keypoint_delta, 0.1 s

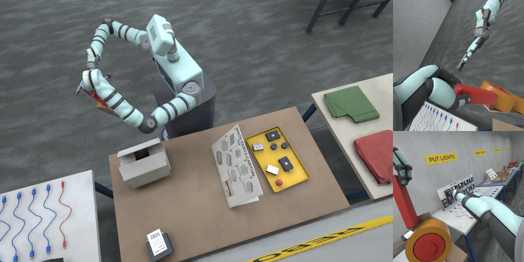R -580 1023 748, 51 44 -74, -80 -8 -59, 41, tips 58 74 73, 29 123 78, 5 132 82. L -511 915 639, 0 100 -2, 89 -1 -47, 15, tips 16 -25 104, 17 -54 105, 3 -51 105. Base. Camera 1480, -2 90 43, 100 2 0

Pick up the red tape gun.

R509508486506465483494465484t500500500i500500499m500500500 L492518532487500513515499501t503468484i500523489m501509496 B500500500
